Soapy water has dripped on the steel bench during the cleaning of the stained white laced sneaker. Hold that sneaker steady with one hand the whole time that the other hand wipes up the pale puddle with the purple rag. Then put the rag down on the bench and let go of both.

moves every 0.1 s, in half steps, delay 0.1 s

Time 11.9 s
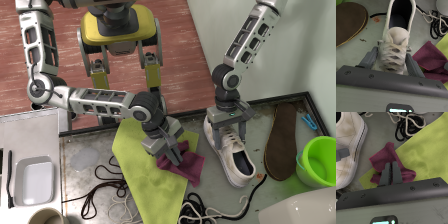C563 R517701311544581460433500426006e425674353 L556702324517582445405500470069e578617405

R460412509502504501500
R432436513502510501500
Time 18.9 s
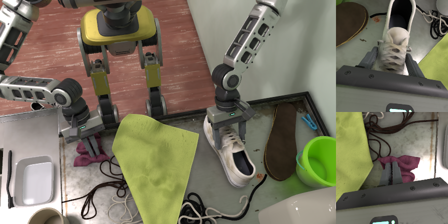C563 R453712320523584451409500458005e375682367 L556702324517582445405500470069e578617405

R446502488
R444504474
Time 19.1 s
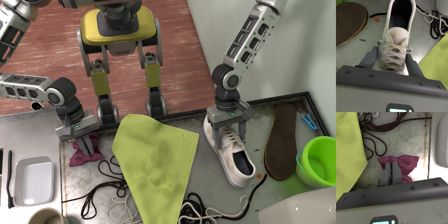C563 R448712320523584451409500458005e371681370 L556702324517582445405500470069e578617405

R448504462
R461504459
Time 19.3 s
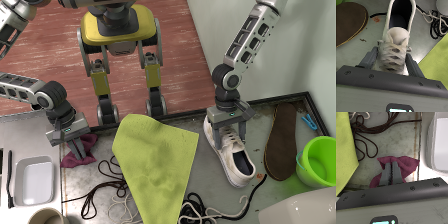C563 R443712316523584451409500458005e366679372 L556702324517582445404500470069e578617405

R478504457
R501504466
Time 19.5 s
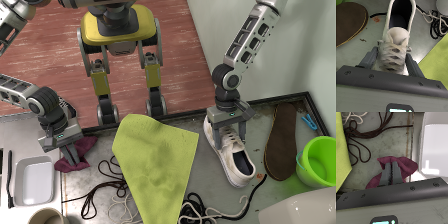C563 R439712312523584451409500458005e364678373 L556702324517582445404500470069e578617405

R523504477
R541504496
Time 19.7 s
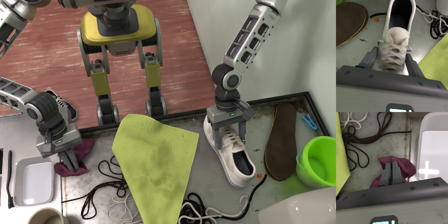C563 R440712309523584451409500458005e365678372 L556702324517582445405500470069e578617405

R554504512
R558504527
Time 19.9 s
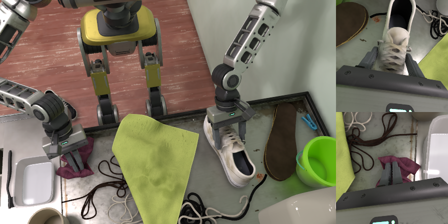C563 R445712309522584451409500458005e369679370 L556702324517582445405500470069e578617405

R553504539
R538504545
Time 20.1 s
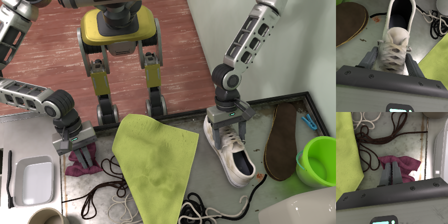C563 R451712312522584450409499458005e373681368 L556702324517582445405500470069e578617405

R521506544
R497506536
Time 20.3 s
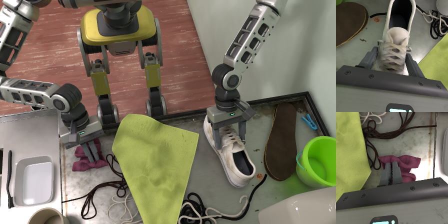C563 R454712317522584450409499458005e376682367 L556702324517582445405500470069e578617405

R476504524
R457504507
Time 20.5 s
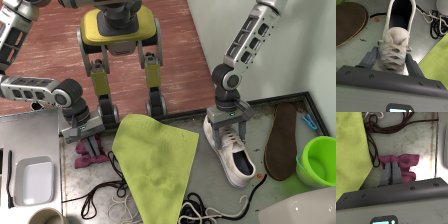C563 R453712320523584450409500458005e375683368 L556702324517582445405500470069e578617405

R446506488
R444506474
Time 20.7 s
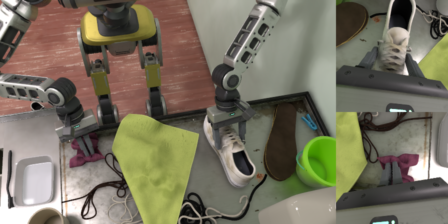C563 R448712320523584450409500458005e371682370 L556702324517582445405500470069e578617405

R447504464
R459504458
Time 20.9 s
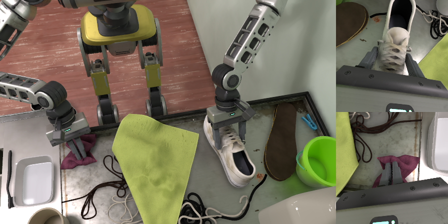C563 R443712317523584451409500458005e366680373 L556702324517582445405500470069e578617405

R478506457
R501504466
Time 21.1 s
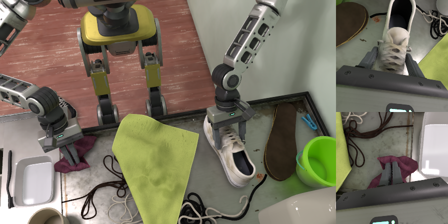C563 R439712312523584451409500458005e364678373 L556702324517582445404500470069e578617405

R523504477
R541504494
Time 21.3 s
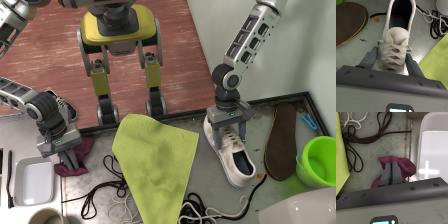C563 R440712309523584451409500458005e366678372 L556702324517582445405500470069e578617405

R554504512
R556504529
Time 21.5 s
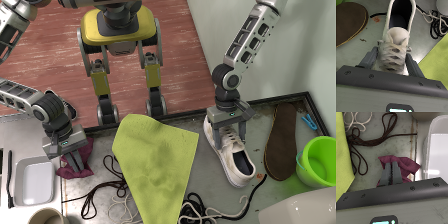C563 R445712309522584451409500458005e369679370 L556702324517582445405500470069e578617405

R550504539
R535506543
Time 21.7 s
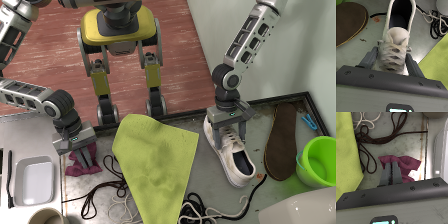C563 R451712312522584450409499458005e373681368 L556702324517582445405500470069e578617405

R518506542
R497506533
